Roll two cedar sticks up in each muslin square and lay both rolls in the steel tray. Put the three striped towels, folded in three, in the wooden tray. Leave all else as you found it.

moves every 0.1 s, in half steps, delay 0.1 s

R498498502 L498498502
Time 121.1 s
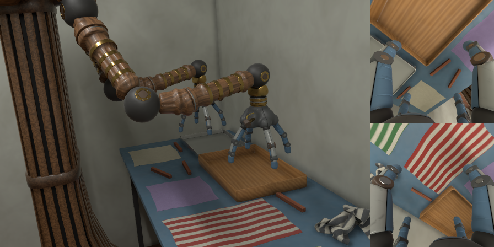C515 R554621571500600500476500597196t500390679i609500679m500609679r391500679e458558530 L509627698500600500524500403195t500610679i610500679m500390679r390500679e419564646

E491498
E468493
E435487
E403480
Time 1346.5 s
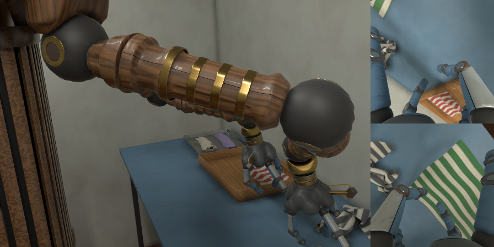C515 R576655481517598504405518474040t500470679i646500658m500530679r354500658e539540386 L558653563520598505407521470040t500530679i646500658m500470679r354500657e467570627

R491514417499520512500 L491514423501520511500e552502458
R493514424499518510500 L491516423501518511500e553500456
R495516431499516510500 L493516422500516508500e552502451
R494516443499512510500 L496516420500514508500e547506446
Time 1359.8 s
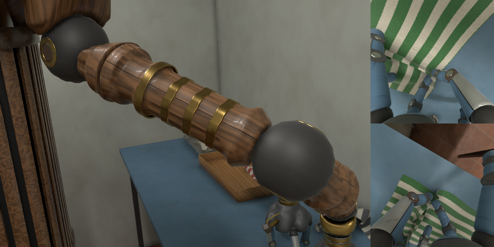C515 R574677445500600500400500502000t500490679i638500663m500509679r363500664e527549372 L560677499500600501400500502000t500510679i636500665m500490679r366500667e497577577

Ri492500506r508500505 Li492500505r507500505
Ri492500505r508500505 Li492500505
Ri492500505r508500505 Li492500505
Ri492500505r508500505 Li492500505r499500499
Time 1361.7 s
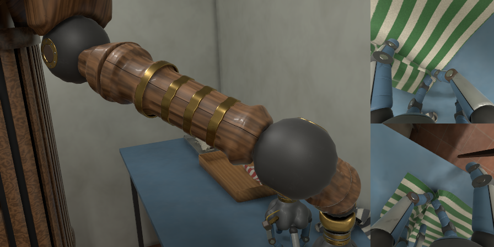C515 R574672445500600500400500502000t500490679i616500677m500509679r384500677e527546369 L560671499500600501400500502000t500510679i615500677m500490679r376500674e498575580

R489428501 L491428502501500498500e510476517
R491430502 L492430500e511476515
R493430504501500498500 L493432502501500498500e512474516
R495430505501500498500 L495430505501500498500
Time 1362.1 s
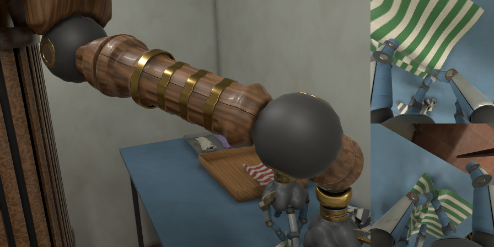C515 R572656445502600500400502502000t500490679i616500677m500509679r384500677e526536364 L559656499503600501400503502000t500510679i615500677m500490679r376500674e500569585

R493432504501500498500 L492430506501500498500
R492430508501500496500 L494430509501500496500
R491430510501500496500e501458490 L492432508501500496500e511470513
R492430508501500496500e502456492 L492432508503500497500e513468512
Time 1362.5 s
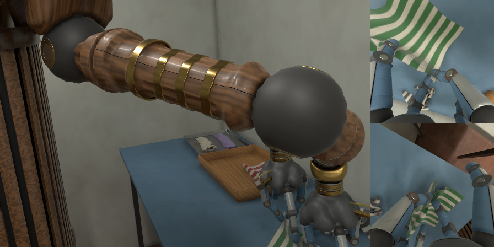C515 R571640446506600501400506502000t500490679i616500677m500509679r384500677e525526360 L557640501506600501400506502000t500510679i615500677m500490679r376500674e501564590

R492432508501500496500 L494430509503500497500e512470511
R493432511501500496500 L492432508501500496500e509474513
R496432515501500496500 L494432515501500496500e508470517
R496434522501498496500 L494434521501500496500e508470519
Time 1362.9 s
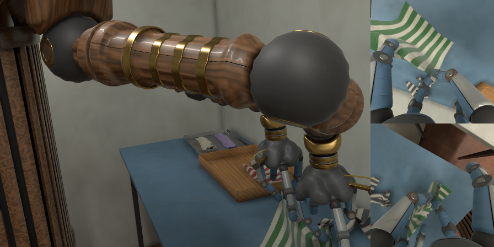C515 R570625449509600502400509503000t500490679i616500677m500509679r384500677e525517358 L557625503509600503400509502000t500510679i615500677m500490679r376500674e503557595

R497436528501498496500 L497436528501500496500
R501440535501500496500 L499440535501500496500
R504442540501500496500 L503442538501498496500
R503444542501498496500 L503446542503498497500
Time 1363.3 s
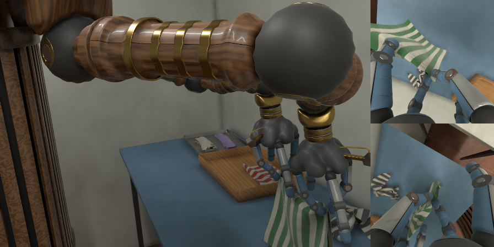C515 R571611456513599503401513502000t500489679i616500677m500509679r384500677e527510360 L557611510513599503401513501000t500510679i615500677m500490679r376500674e502552601

R505446545501498496500 L503448544503500497500e496468530
R506448547501498496500 L502448546501498496500e494468531
R507454551501498496500 L504454549501498496500e490474532
R510462556 L506462555
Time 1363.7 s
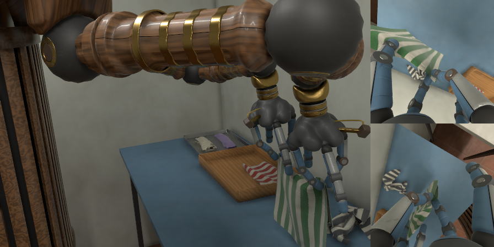C515 R573600466516599504401516500000t500489679i616500677m500509679r384500677e532505367 L559600520516599504401516501000t500510679i615500677m500490679r376500674e500545609

R513472561 L509470560
R514482566500498500500e537494557 L512480565499498502500
R515488568 L513488568
R515490568499498502500 L512490567501498502500e477488533
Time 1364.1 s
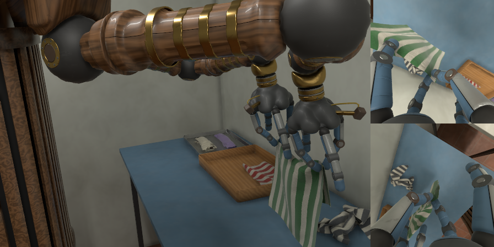C515 R577596481515599504401515500000t500489679i616500677m500509679r384500677e540504379 L562595534515599504401515500000t500510679i615500677m500490679r376500674e495543618

R516490566 L512490565501496502500e477484533
R514492566500498500500 L512492565e478490529
R514492566500498500500 L512492565500498500500e476494529
R514490564500498500500 L513490563500498500500e479492526
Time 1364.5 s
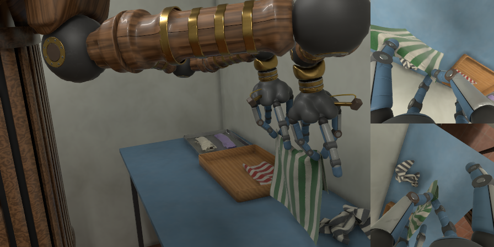C515 R581594495514599504401514498000t500489679i616500677m499509679r384500677e546504393 L565594549514599505401514498000t500510679i615500677m500490679r376500674e489541625

R511492552500498500500 L509492552e485494517
R507496537 L505496536499498502500e488496513
R502496517 L500496516e497498503
hold
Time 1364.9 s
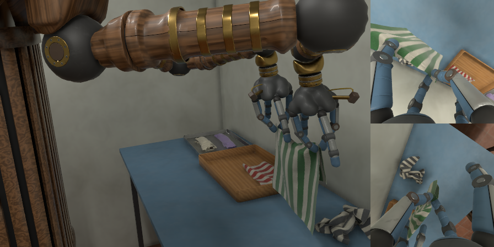C515 R583593504513599504401513497000t500490679i616500677m499509679r384500677e549504401 L567593558513599504401513497000t500510679i615500677m500490679r376500674e486540629

R499498498
hold
L498500499
hold
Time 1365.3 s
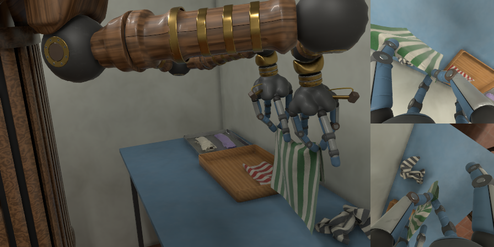C515 R583593504514599504401514497000t500490679i616500677m499509679r384500677e549504401 L567593557513599504401513497000t500510679i615500677m500490679r376500674e486540629

hold
R496498499 L498500499
hold
hold
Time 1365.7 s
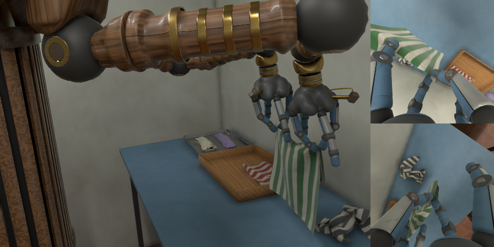C515 R583593504514599504401514497000t500490679i616500677m499509679r384500677e549504401 L567593558513599504401513497000t500510679i615500677m500490679r376500674e486540629

hold
hold
hold
B500501500
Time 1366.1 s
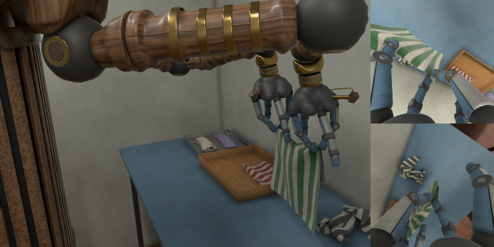C515 R583593504514599504401514497000t500490679i616500677m499509679r384500677e549504401 L567593558513599504401513497000t500510679i615500677m500490679r376500674e486540629

B500506500
B500513500
B500520499
B501528499
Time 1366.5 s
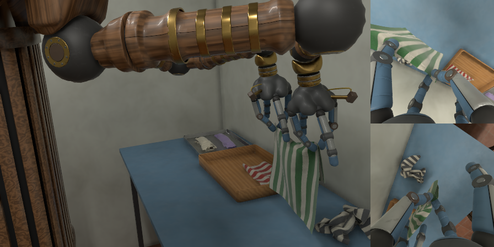C515 R582593508514599504401514497000t500490679i616500677m499509679r384500677e548504406 L566593561513599505401513497000t500510679i615500677m500490679r376500674e485540634

B501536499
B500542499
B500547498
B501552498
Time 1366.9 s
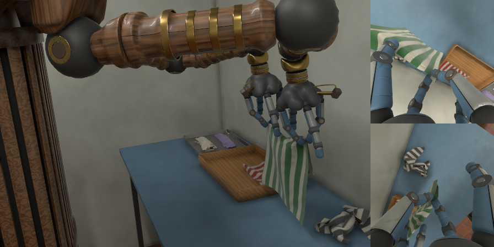C515 R578593526514599504401514498000t500490679i616500677m499509679r384500677e543504424 L562593580513599504401513497000t500510679i615500677m500490679r376500674e481540651

B501556498
B501559498
B501562498
B501563498
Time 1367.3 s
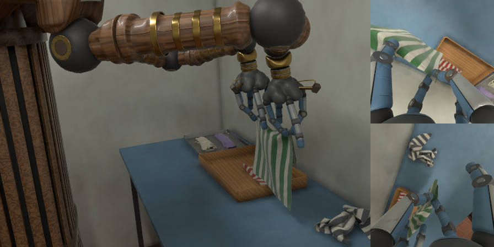C515 R571593554514599504401514499000t500490679i616500677m499509679r384500677e537504448 L555593607513599504401513498000t500510679i615500677m500490679r376500674e476540676

B501564498
B501563498
B501562498
B501559498
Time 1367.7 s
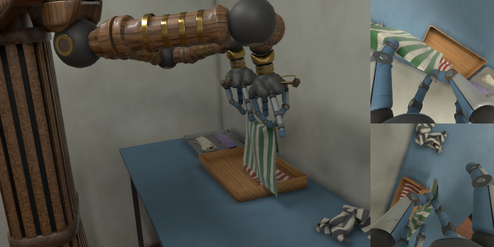C515 R565593578514599504401514499000t500490679i616500677m499509679r384500677e530504475 L550593631513599504401513498000t500510679i615500677m500490679r376500674e470540703

B501556498
B501552498
B501547499
B501540499
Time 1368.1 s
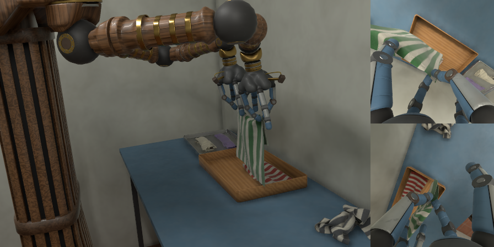C515 R560593600514599503401514500000t500490679i616500677m499509679r384500677e524504497 L545593654513599504401513499000t500510679i615500677m500490679r376500674e466540726

B500534499
B500528499
B500520499
B501512499
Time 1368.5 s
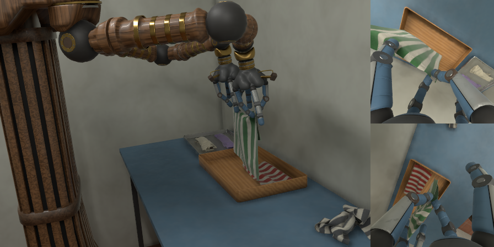C515 R558593612514599503401514500000t500490679i616500677m499509679r384500677e521504509 L543593665513599504401513499000t500510679i615500677m500490679r376500674e464540738

hold
hold
hold
hold
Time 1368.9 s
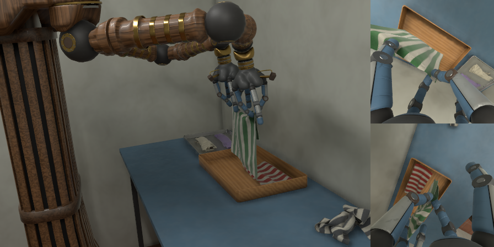C515 R558593612514599504401514500000t500490679i616500677m499509679r384500677e521504510 L543593666513599504401513500000t500510679i615500677m500490679r376500674e464540739

hold
hold
hold
hold
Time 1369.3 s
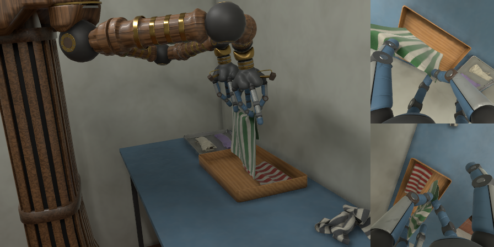C515 R558593612514599504401514500000t500490679i616500677m499509679r384500677e521504510 L543593666513599504401513499000t500510679i615500677m500490679r376500674e464540739

hold
hold
hold
hold
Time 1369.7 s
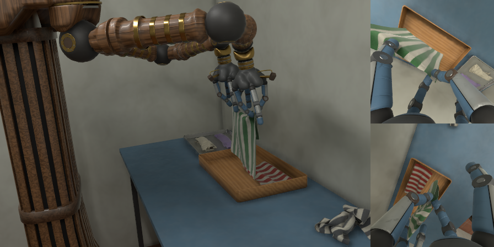C515 R558593612514599504401514500000t500490679i616500677m499509679r384500677e521504510 L543593666513599504401513499000t500510679i615500677m500490679r376500674e464540739

hold
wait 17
R505496503500500502500 L505498503500500502500
R515492507499500506500 L513498507499500504500
R524488512498498508500 L522500511498500508500
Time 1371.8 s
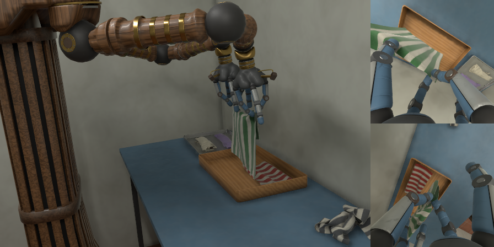C515 R559592613512599503401512500000t500490679i616500677m499509679r384500677e521504512 L544593667511599504401511499000t500509679i615500677m500490679r376500674e465539739

R529486515498498510500 L530500513496498509500
R533486516498500510500 L534500514496498509500
R533484516496500509500 L533500516498500510500
R531484515496498509500e511500550 L532498513498500510500
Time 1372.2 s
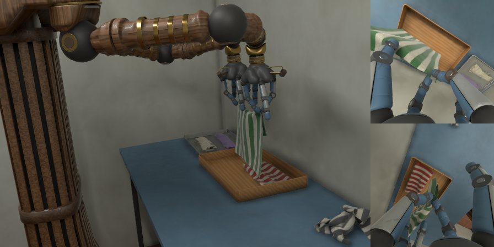C515 R567590616503600501400503499000t500490679i616500677m499509679r384500677e524505520 L552594670503600501400503499000t500510679i615500677m500490679r376500674e469538734

R529484515498498510500e511498552 L530498513498498508500
R524488512498500508500 L522498511499498506500
R517492508499500504500 L515498507499500504500e516490483
R507494504 L507496504500500502500e511488488
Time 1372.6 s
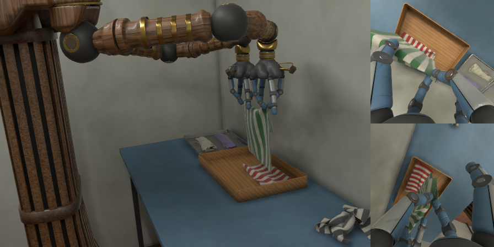C515 R573587619497600499400497498000t500490679i616500677m499509679r384500677e525505528 L557594673497600499400497498000t500510679i615500677m500490679r376500674e473536731

hold
hold
hold
R498498500500500500500
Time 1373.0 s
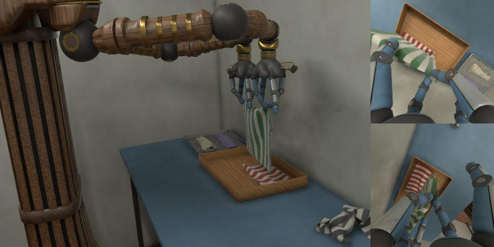C515 R573587619497600499400497498000t500490679i616500677m499509679r384500677e525504528 L558594673497600499400497498000t500510679i615500677m500490679r376500674e473535731

hold
R496498499
L497498497
hold
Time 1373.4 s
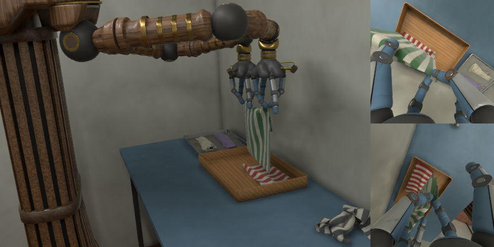C515 R573587619497600499400497498000t500490679i616500677m499509679r384500677e525504528 L558594673497600499400497498000t500510679i615500677m500490679r376500674e473535731

hold
hold
hold
hold
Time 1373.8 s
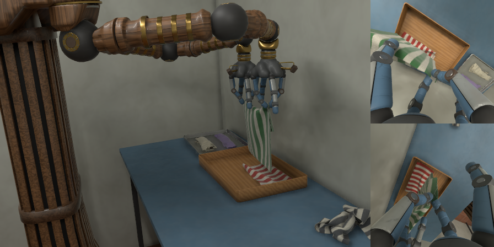C515 R573587619497600499400497498000t500490679i616500677m499509679r384500677e525504528 L558594672497600499400497498000t500509679i615500677m500490679r376500674e473535731

R498500500
R498508500e502520511 L498508498e506510493
R496524499e502536511 L498524498e506526493
R498538500e502546511 L498538500e506540493
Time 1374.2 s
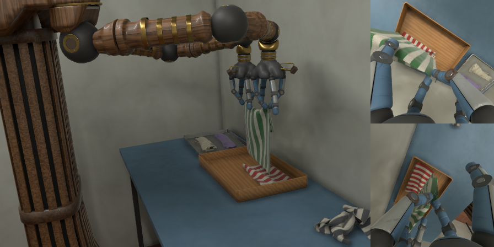C515 R573590619497600499400497498000t500490679i616500677m499509679r384500677e525508528 L558597672497600499400497498000t500509679i615500677m500490679r376500674e473538731

R498542498e502548511 L498544500e506544493
R498540500e502548511 L498542500e506544493
R498530500500500500500e502540511 L498528500e506534493
R496512499 L496512499
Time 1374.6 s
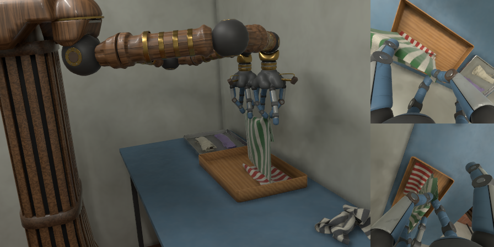C515 R573599619497600499400497498000t500490679i616500677m499509679r384500677e525517528 L558606672497600499400497498000t500509679i615500677m500490679r376500674e473547731

hold
hold
hold
hold
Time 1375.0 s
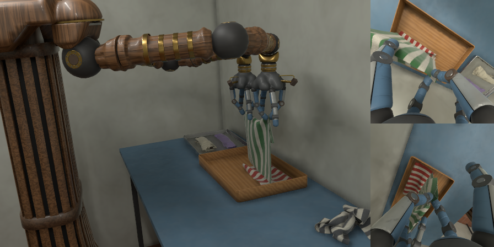C515 R573599619497600499400497498000t500490679i616500677m499509679r384500677e525517528 L558606672497600499400497498000t500509679i615500677m500490679r376500674e473547731

hold
L498498500
hold
hold
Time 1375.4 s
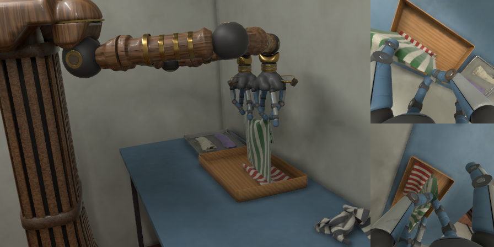C515 R573600619497600499400497498000t500490679i616500677m499509679r384500677e525517528 L558606672497600499400497498000t500509679i615500677m500490679r376500674e473547731

hold
hold
R494504499500500502500 L494504499500500502500
R490510498499500504500 L490508498499500504500
R486514497499500504500 L486514499499500504500
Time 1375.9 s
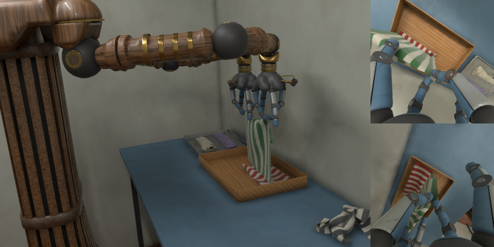C515 R572600619496600499400496498000t500490679i616500677m499509679r384500677e525518528 L557607672496600499400496498000t500509679i615500677m500490679r376500674e473548730

R482518496499500506500 L482518498497500505500
R481520496499500506500 L480518497497500505500
R480518497497500505500 L480516497499500506500
R479516495497500505500 L479516495499500506500
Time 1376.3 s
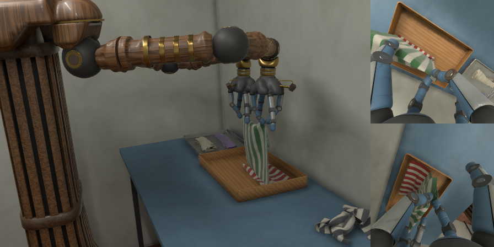C515 R569605619492600498400492498000t500490679i616500677m499509679r384500677e525521528 L554611672492600497400492498000t500510679i615500677m500490679r376500674e472551731

R477514495499500506500 L479516495499500506500
R477512493499500506500 L477512495499502506500
R475512492499500506500e500508502 L475510492499502506500
R475512494499500506500 L473512494499500506500
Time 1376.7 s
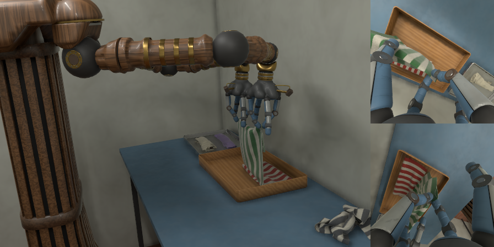C515 R564608617487599496401487498000t500490679i616500677m499509679r384500677e525523527 L549614671487599496401487499000t500510679i615500677m500490679r376500674e470554731

R475510494499500504500 L475512494499500506500
R475512494499500504500 L477512495499500504500e499500504
R477512495499500504500 L477512495499500504500e501492506
R477514495499500504500 L477512495499500504500e499492506
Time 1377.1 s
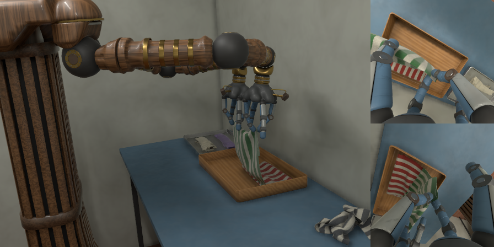C515 R558612616484599495401484498000t500490679i616500677m499509679r384500677e525525526 L543618670483599495401483499000t500510679i615500677m500490679r376500674e469555733

R477514495499500504500 L477514495499500504500e499492504
R477514495499500504500 L477514495499500506500
R477514495499500504500 L477514495
R477516493499500506500 L477516495497500503500
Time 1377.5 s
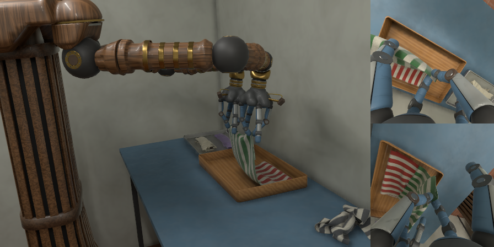C515 R554615615481598495402481498000t500490679i616500677m499509679r384500677e525528524 L539621668481598495402481499000t500510679i615500677m500490679r376500674e467555734

R477516495e502510509 L477516495497500503500
R479516495499500504500 L479516495499500504500
R479514495499500504500 L479516495499500504500
R479518495499500504500 L479516495499500504500
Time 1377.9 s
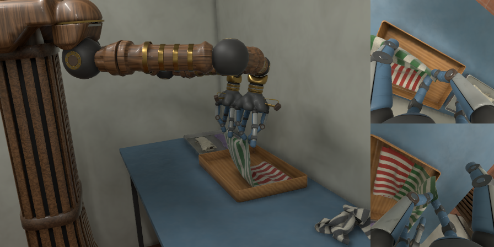C515 R549619614478597494403478499000t500490679i616500677m499509679r384500677e524530524 L534625668478597493402478499000t500510679i615500677m500490679r376500674e465559735

R481518496499500504500 L479518495499500504500
R481518494 L481518496499500504500
R481518494499500504500 L481518496499500504500e499506496
R481518496 L481518496499500504500
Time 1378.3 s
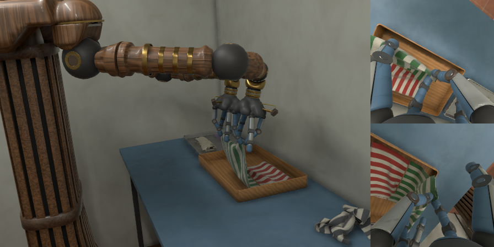C515 R545623613475597493403475499000t500490679i616500677m499509679r384500677e524533523 L530629666475597493403475499000t500510679i615500677m500490679r376500674e464561735

R481518496499500504500 L481518496
R481520496 L481518494499500504500
R481520496498500502500 L482518496
R482520496497500503500 L482520496499500504500
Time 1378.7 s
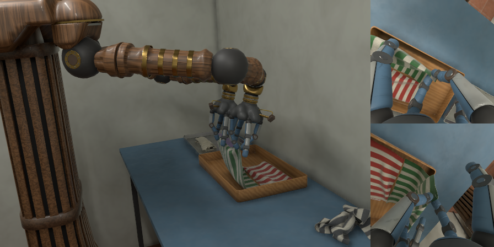C515 R541628612473596492404473499000t500490679i616500677m499509679r384500677e523536523 L526634666473596492404472500000t500510679i615500677m500490679r377500674e462564735

R484520496499500504500e500512508 L484520496499500504500
R486522497499500504500e501512513 L486522497499500504500
R488522497499500504500 L488522497499500504500
R490518498 L490516498
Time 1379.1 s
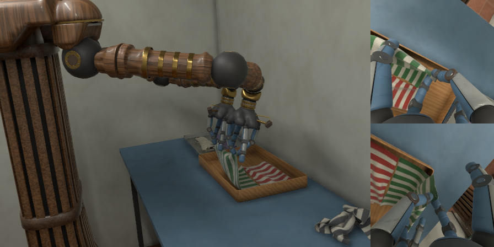C515 R538633612470595491405470499000t500490679i616500677m499509679r384500677e523539524 L523639665470595491405469500000t500510679i615500677m500490679r377500674e461567734

R492512498500500502500 L494510499500500502500
R494506499 L496504501
hold
hold
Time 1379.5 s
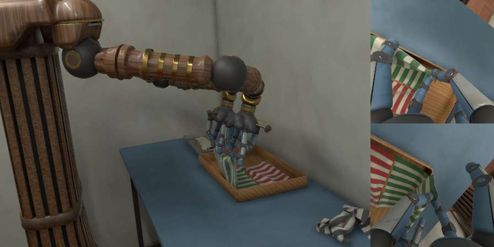C515 R537636611469594491405468500000t500490679i616500677m499509679r384500677e523540524 L522641665468594491405468500000t500510679i615500677m500490679r377500674e461568734

hold
hold
L498500498
hold
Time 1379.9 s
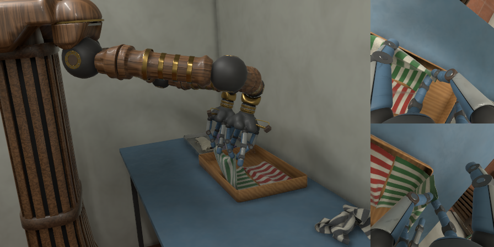C515 R537636611469594491405468500000t500490679i616500677m499509679r384500677e523540524 L522641665468594491405468500000t500510679i615500677m500490679r377500674e461568734

R498498498
hold
hold
hold
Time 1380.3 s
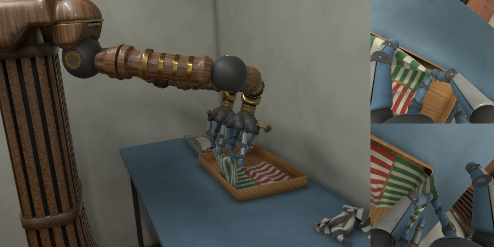C515 R537635611469595491405468500000t500490679i616500677m499509679r384500677e523540524 L522641665468594491405468500000t500510679i615500677m500490679r377500674e461568734

hold
hold
R502502502500498500500 L498502502500498500500
R505508507 L499506504
R506512510500496500500 L500512508500496500500
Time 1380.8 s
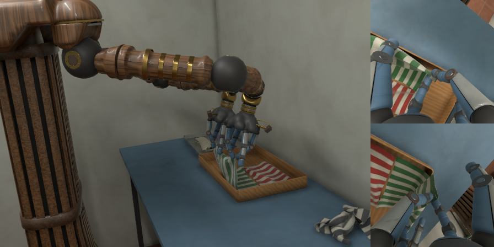C515 R538636612469594490405468499000t500490679i616500677m499509679r384500677e523541525 L522642665468594491405468499000t500510679i615500677m500490679r377500675e460569734

R509516512500494502500 L502516509500494500500
R511518513m501469478 L504518509498496502500
R512518509500498500500 L506518508500498502500
R513516507500498498500 L511516505500498500500
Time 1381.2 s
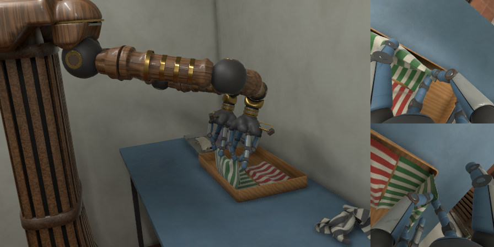C515 R541641615468594489406467496000t500490679i616500677m499509679r384500677e524544530 L523646667468594489406467496000t500510679i615500677m500490679r377500675e460571733

R516516504 L513516505e513496489
R516516504 L513514505
R515516506500500500500 L516514504
R515518506 L516514504
